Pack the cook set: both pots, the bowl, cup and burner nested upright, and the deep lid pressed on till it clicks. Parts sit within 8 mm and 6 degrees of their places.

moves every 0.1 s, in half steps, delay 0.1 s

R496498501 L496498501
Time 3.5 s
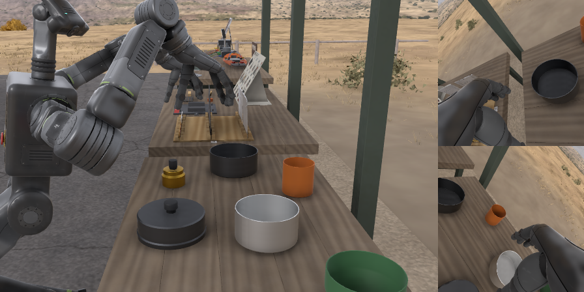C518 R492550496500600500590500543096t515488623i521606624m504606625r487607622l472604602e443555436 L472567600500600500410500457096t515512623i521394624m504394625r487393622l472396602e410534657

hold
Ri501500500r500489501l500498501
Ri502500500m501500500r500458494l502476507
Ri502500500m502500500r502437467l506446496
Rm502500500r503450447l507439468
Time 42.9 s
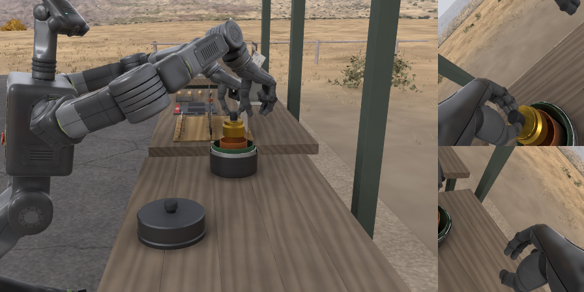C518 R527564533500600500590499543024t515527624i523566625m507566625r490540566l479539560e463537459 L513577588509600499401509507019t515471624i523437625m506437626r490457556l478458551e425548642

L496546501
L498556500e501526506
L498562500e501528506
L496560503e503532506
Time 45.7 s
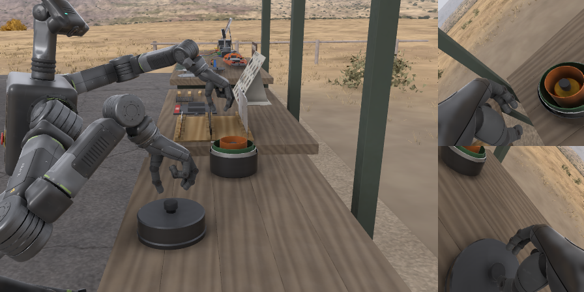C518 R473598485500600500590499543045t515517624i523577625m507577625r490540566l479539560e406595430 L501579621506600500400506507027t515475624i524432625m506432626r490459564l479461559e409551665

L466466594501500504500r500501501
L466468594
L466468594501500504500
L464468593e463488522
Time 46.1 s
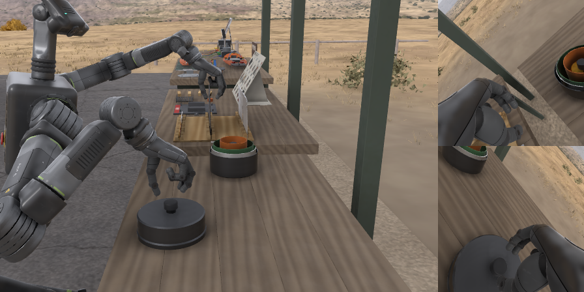C518 R473598484500600500590500543045t515517624i523577625m507577625r490540566l479539560e405595430 L494572642504600500400504507027t515475624i524432625m506432626r490460566l479461560e400550673

R498498500 L466466591500500502500
L467470588500500502500
L473478571
L480482554500500502500
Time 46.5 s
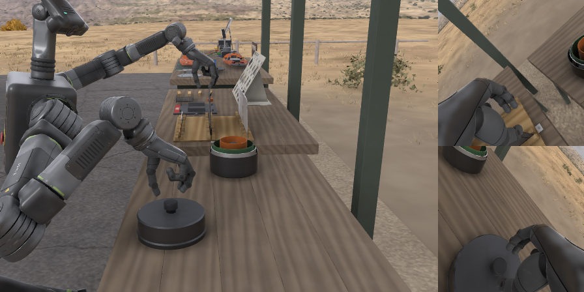C518 R472598484500600500590500543045t515517624i523577625m507577625r490540566l479539560e404595430 L487566661502600500400502507027t515475624i524432625m506432626r490460566l479461560e392549677

L489490530500500502500
L495496509
hold
hold
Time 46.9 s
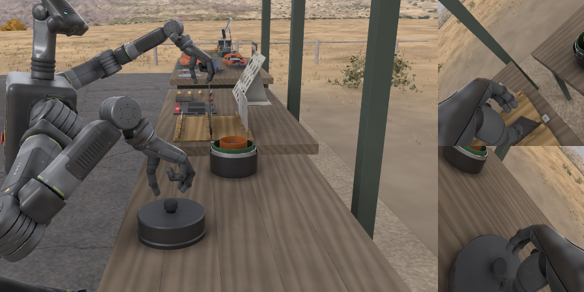C518 R473598484500600500590500543045t515517624i523577625m507577625r490540566l479539560e404595430 L484564668500600500400500508027t515475624i524432625m506432626r490460566l479461560e390548678

R500510500t500503500i500497500m500497500
R500524500t500505500i500495500m500495500
R498532500t500505500m500495500
R498532500t500504500i500495500m500495500e481514507
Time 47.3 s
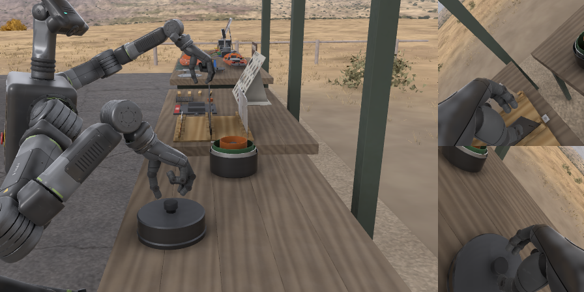C518 R473601484500600500590500543040t515519624i523574625m507574625r490540566l479539560e403596430 L484564668500600500400500507027t515475624i524432625m506432626r490460566l479461560e390548678

R498524500t500503500i500495500m500495500e485516506
R498514500t500503500i500495500m500495500
R498506500t500503500i500495500m500495500
Rt500504500i501500500m500499500
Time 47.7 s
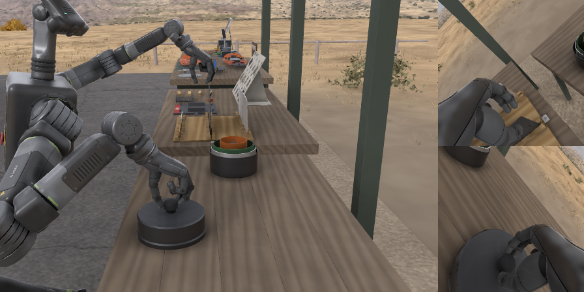C518 R473607484500600500590500543030t515524624i524568625m507568625r490540566l479539560e399598431 L484564668500600500400500507027t515475624i524432625m506432626r490460566l479461560e390548678

Ri500498499m500498499
Rt500511497i499494498m499494497r500500498l500501498
Rt501518494i498490497m499490496r500500497l501500497
R498496500t501520494i498490497m499490496l501500497
R501480506i499489498m500490497r500500497l501500497
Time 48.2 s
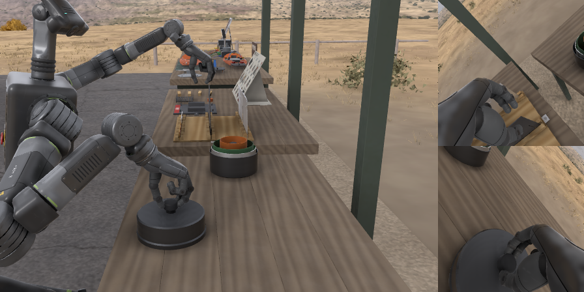C518 R473607484500600500590500543025t515526624i524566625m506566625r490540564l479539557e399598431 L484564668500600500400500507027t515475624i524432625m506432626r490460566l479461560e390548678

R505464517r500500497
R515454542r500500497l500500498
R525452569r500500497l500500498e595440487
R532456584e611426495
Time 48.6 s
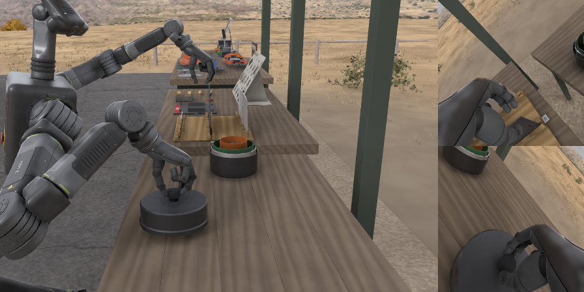C518 R475600490500600500590500543025t515526624i524565626m506566625r490540561l479539555e406593429 L484564668500600500400500507027t515475624i524432625m506432626r490460566l479461560e390548678

R533458590t502520494r500501497l500501498
R533460594
R533460592
R531462592r500501499l500501499
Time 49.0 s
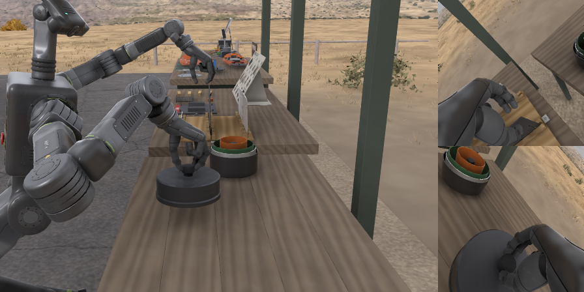C518 R483592509500600500590501543025t515526624i524566626m506566625r490540558l479540552e430574430 L485564668500600500400500507027t515475624i524432625m506432626r490460566l479461560e390548678

R531460592
R533464592
R533464594r499501499l500501499e572414570
R533466594e565422575
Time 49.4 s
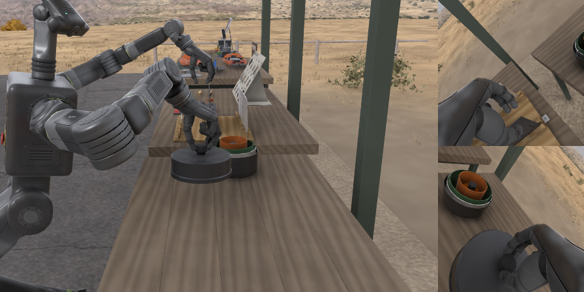C518 R491584529499600500590501543025t515526624i524566626m506566625r490541557l478541552e450554441 L484564668500600500400500507027t515475624i524432625m506432626r490460566l479461560e390548678

R533466592e557434578
R533468594e550436585
R533470592
R533470594
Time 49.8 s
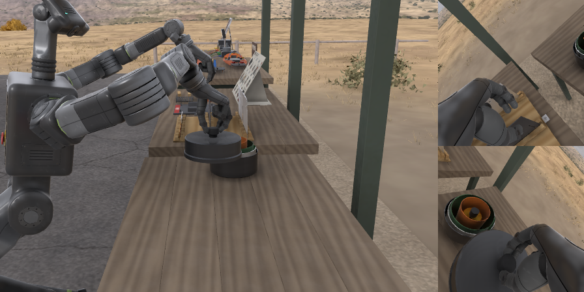C518 R498578550500600500590501543025t515526624i524566626m506566625r490542556l478542551e463538458 L484564668500600500400500507027t515475624i524432625m506432626r490460566l479461560e390548678

R533474592
R533478592
R533482594
R533490594t503520494i498490496r500501499
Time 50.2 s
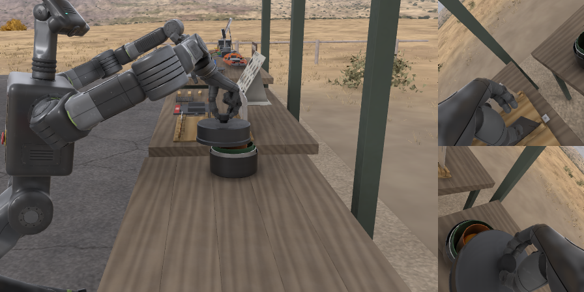C518 R506573570500600499590501543025t515526624i524566626m506566625r490542556l478542551e470530478 L484564668500600500400500507027t515475624i524432625m506432626r490460566l479461560e390548678

R532500586
R524512563e512502563
R514522538e508506539
R506516513e505506517
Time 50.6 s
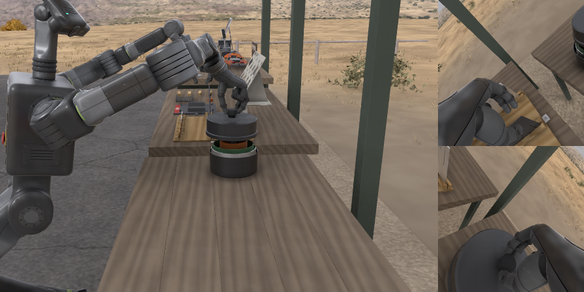C518 R513575587500600499590501543025t516526624i524566625m506566625r490543556l478542551e475528497 L484564669500600500400500507027t515475624i524432625m506432626r490460566l479461560e390548678

R500504500e503504504
Re500500500
hold
R500498498
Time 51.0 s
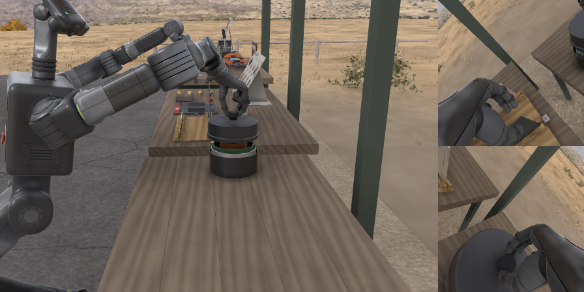C518 R513577588500600500590500543025t516526624i524566625m506566625r490543556l478542551e475529499 L484564668500600500400500507027t515475624i524432625m506432626r490460566l479461560e390548678

hold
R500500498500500498500
R502504498497500496500
R502508498
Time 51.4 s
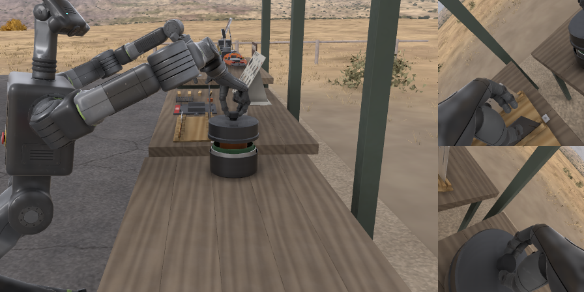C518 R513577588501600499590499543025t516526624i524566625m506566625r490543556l478542551e475529499 L484564669500600500400500507027t515475624i524432625m506432626r490460566l479461560e390548678

R500510498
R498520498
R498532498
R498540498
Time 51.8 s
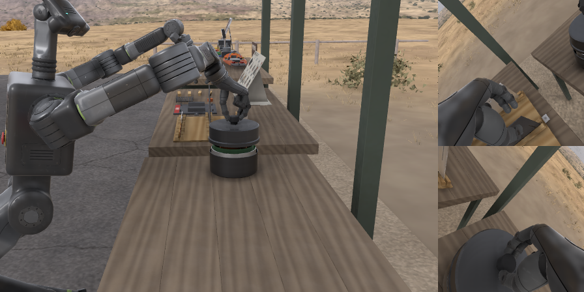C518 R514581588502600499590499543025t516526624i524566625m506566625r490543556l478542551e476530499 L484564669500600500400500507027t515475624i524432625m506432626r490460566l479461560e390548678

R499540496
R498532498
R498522498
R498510498
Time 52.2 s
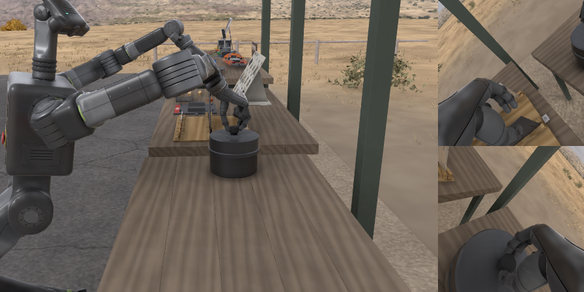C518 R514590588502600499590499543025t516526624i524566625m506566625r490543556l478542551e477534499 L484564668500600500400500507027t515475624i524432625m506432626r490460566l479461560e390548678

hold
hold
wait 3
R499496496
hold
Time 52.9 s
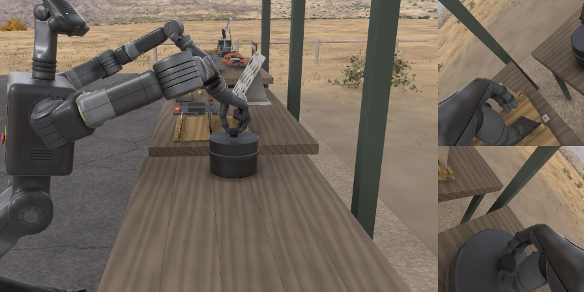C518 R514591588502600499590499543025t516526624i524566625m506566625r490543556l478542551e478534499 L484564669500600500400500507027t515475624i524432625m506432626r490460566l479461560e390548678

hold
Rt501520494
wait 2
R498504498
R498512498
R500518498
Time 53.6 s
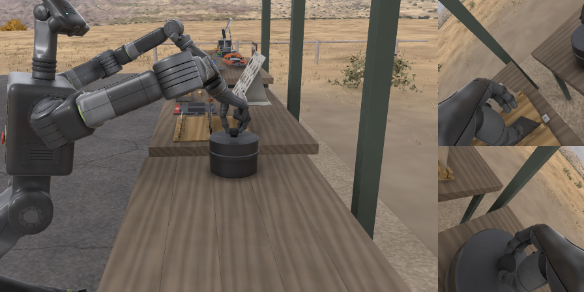C518 R514591588502600499590499543025t516526624i524566625m506566625r490543556l478542551e478534499 L484564669500600500400500507027t515475624i524432625m506432626r490460566l479461560e390548678

R500524498
R499526496
R499526496
hold
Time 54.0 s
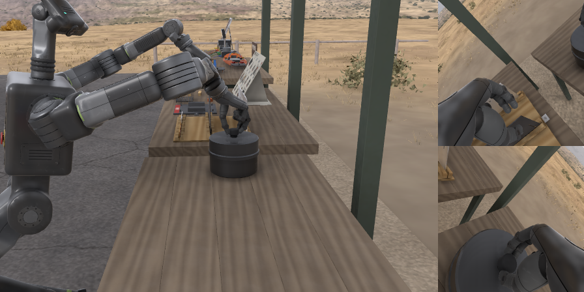C518 R514592588503600499590498543025t516526624i524565624m506565625r490543556l478542551e478535499 L484564668500600500400500507027t515475624i524432625m506432626r490460566l479461560e390548678

R499522496
R499512496
R499500496
R499488496
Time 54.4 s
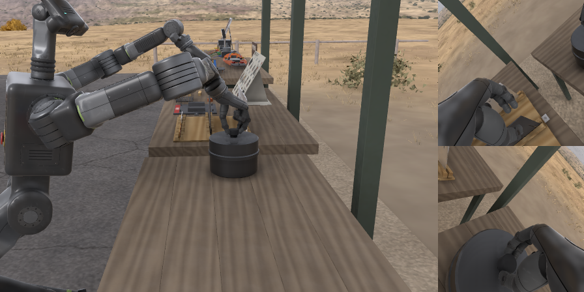C518 R514592588502600499590499543025t516525624i524565624m506565625r490543556l478542551e478535499 L484564669500600500400500507027t515475624i524432625m506432626r490460566l479461560e390549678

R497480496
R497476496
R496476499
R496482499
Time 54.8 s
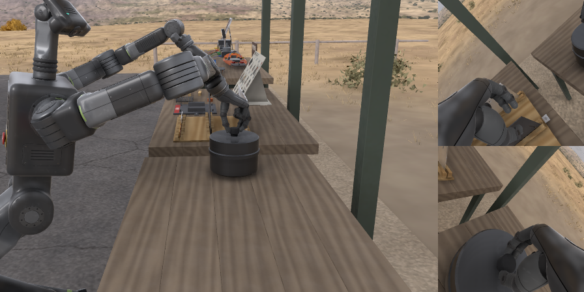C518 R514590588501600498590499543025t516526624i524565625m506566625r490543556l478542551e477534499 L485564669500600500400500507027t515475624i524432625m506432626r490460566l479461560e390548678

hold
hold
hold
hold
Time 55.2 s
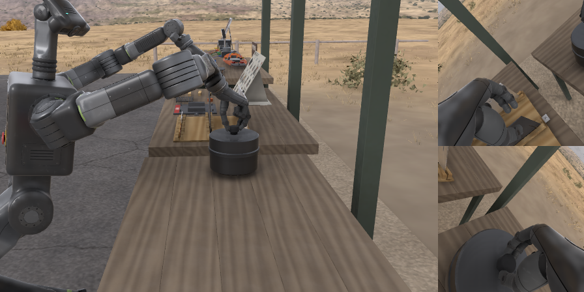C518 R514589588502600498590499543025t516526624i524565625m506566625r490543556l478542551e477534499 L484564669500600500400500507027t515475624i524432625m506432626r490460566l479461560e390548678

hold
hold
hold
Ri498491498m499490496
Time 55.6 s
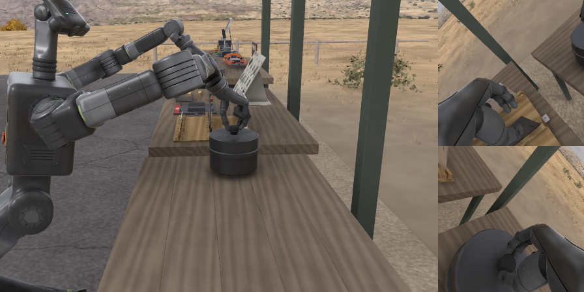C518 R514589588502600499590499543025t516526624i524565625m506566625r490543556l478542551e477534499 L484564668500600500400500507027t515475624i524432625m506432626r490460566l479461560e390548678

hold
R498502498
R498508498
R498508498
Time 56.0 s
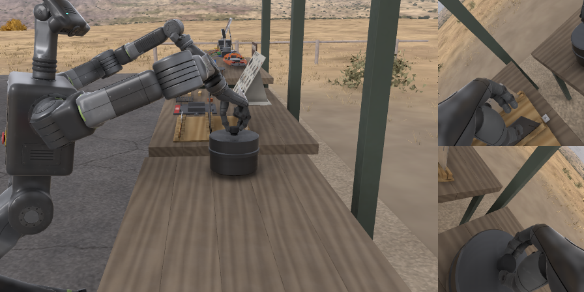C518 R514590588502600499590499543025t516526624i523566625m505566625r490543556l478542551e477534499 L484564668500600500400500507027t515475624i524432625m506432626r490460566l479461560e390548678

R498502498e499496504
hold
Rt500519495i499489497
hold
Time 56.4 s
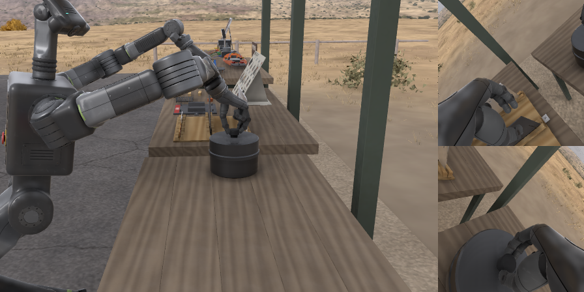C518 R514591588502600499590499543025t516526624i524566625m505565625r490543556l478542551e477534499 L484564669500600500400500507027t515475624i524432625m506432626r490460566l479461560e390548678

hold
R498500498t500512497i499494498m500494497
Rt500502500i500499500m500499500
Rt500499500i500501500m500501500
Rt500499500i500502500m500502500
Rt500498500i500502500m500502500
R500496498t500498500i500503500m500503500
R500478498t500493500i500507500m500508500r500499502l500499502
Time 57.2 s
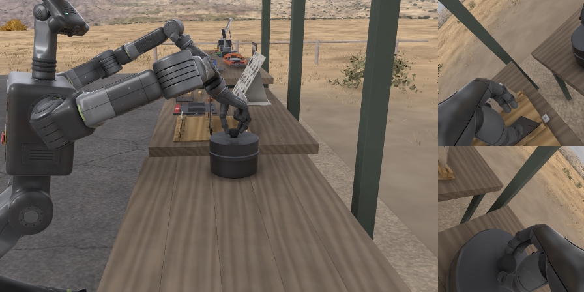C518 R514591588502600499590499543030t516523624i524568625m505568625r490543556l478542551e477534499 L484564669500600500400500507027t515475624i524432625m506432626r490460566l479461560e390548678

R499456494t500488500i500512500m500513500r500499503l500499503
R496436472t499484500i500516500m501516500r500498507l501498506
R496428448t499484500i500517500m501516500r500500505l501499503
R495430428r500500503
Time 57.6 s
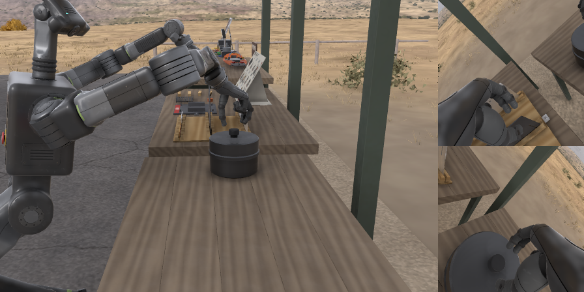C518 R513582584502600499590499543059t515509625i524583626m506584626r490541561l478540555e476531497 L484564669500600500400500507027t515475624i524432625m506432626r490460566l479461560e390548678

R495442420t500495500r500500502l500500502
R497456432r500500502
R496468450r500500502
R496482472r500500502l500500502
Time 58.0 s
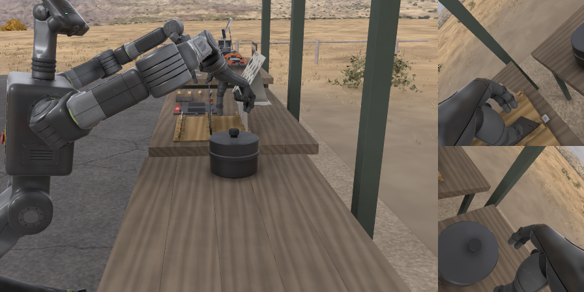C518 R513570569502600499590499543075t515502625i524592625m506591625r490541564l478540557e472529483 L484564668500600500400500507027t515475624i524432625m506432626r490460566l479461560e390548678

hold
hold
Rr500499501l501499501
hold
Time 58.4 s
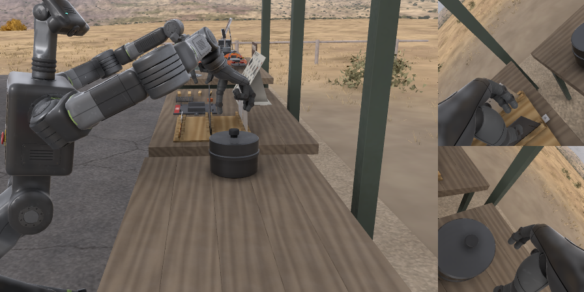C518 R513569567502600499590499543075t515502625i524592625m506591625r490541565l478540559e471529480 L484564668500600500400500507027t515475624i524432625m506432626r490460566l479461560e390548678

hold
hold
hold
hold
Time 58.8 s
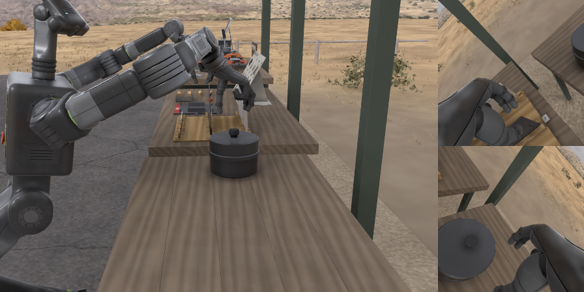C518 R513569567502600499590499543075t515502625i524592625m506591625r490540566l479539560e471529480 L484564668500600500400500507027t515475624i524432625m506432626r490460566l479461560e390548678

hold
hold
hold
hold
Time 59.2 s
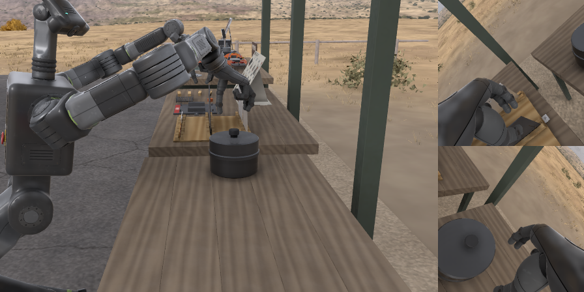C518 R513569567502600499590499543075t515502625i524592625m506591625r490540566l479539560e471529480 L484564668500600500400500507027t515475624i524432625m506432626r490460566l479461560e390548678

done
